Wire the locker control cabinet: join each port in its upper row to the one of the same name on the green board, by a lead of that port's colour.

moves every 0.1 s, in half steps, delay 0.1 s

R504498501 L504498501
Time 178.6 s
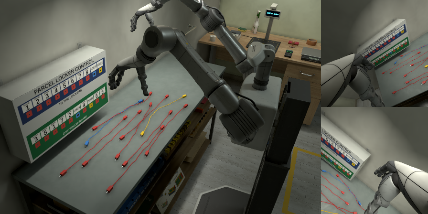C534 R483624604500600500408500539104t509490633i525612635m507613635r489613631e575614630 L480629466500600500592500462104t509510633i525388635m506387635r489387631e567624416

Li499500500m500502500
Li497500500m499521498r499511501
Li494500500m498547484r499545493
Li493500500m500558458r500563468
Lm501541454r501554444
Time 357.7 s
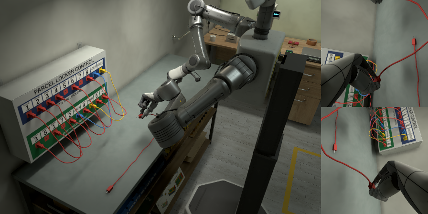C534 R525709619489584553404504474002t517539634i517564635m507549567r489546560e560611668 L485709541451584477536495407003t516463634i517437636m507451567r489453560e513655442

R455454478493466498500t502516494 L484454536504536494500t501483494
R455454476493466498500t502516495 L486454535504536494500t501484494
R455452476492466501500t502516495 L485454534504536494500t501484494
R455454476492464501500t502516495e526462512 L483452534504536494500t501484494
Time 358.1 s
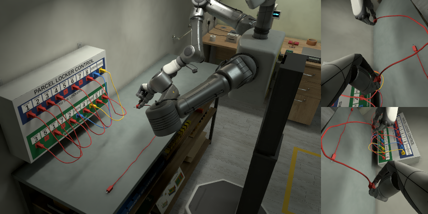C534 R513699612477587544414504448002t517539634i517564635m507549567r489546560e566599671 L481699549451587493508497400003t516463634i517437636m507451567r489453560e510640441

R455454478492464501500t502516494 L482454537504536494500t501484495
R459458481491468499500 L485458534502532495500t501484495
R464462484493472498500 L487462528502528495500t501484495
R472472489496480500500t502516495 L491470522503520497500t501483494
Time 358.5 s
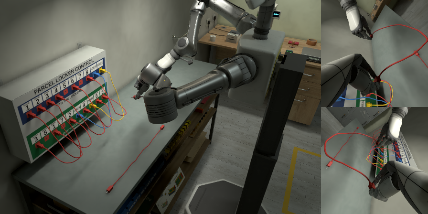C534 R503690608469589534429501430002t517539634i517564635m507549567r489546560e570592672 L477691557454589506484499401003t516463634i517437636m507451567r489453560e507629444

R484480491496486501500t502516495 L495480515504514499500t501483494
R493490494 L500490506t501483494
R499496498498498501500 Lt500483495
Lt500483495
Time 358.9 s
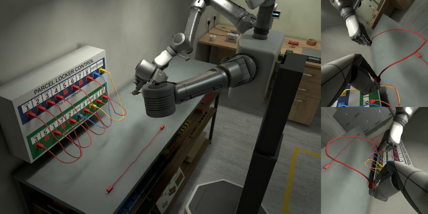C534 R501688606466589530433500425002t517539634i517564635m507549567r489546560e570591672 L476688559455589510478500402003t516463634i517437636m507451567r489453560e507627445

Lt500483494
Lt500483494
Lt500483494
Lt500483494
Lt500483494
Lt500483494
Lt500483494
Lt500483494
Lt500483494
Lt500483494 B500502500
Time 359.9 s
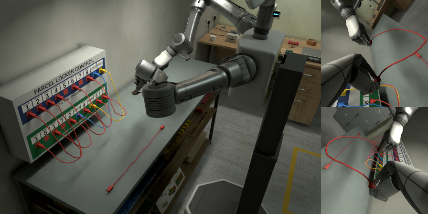C534 R501688606466589530433500425002t517539634i517564635m507549567r489546560e570591672 L476688559455589510478500402003t516463634i517437636m507451567r489453560e507627445

Lt500483494 B499507500
L504500500t500483494 B499516500
L503500497t500483494 B498526500
L500500494500502500500t500483494 B497536500
